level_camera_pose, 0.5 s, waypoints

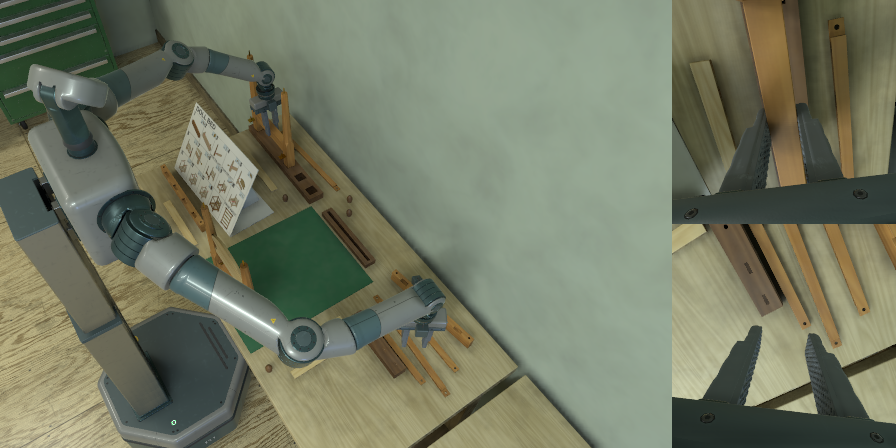R 246 1478 694, 0 100 0, 100 0 -3, 46. L -224 1575 1637, 6 99 -8, 83 -1 56, 26. Base. Camera 2448, 1 80 60, 100 -2 0
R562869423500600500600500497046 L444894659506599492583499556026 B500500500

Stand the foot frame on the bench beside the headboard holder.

L437887662507599492575500567000
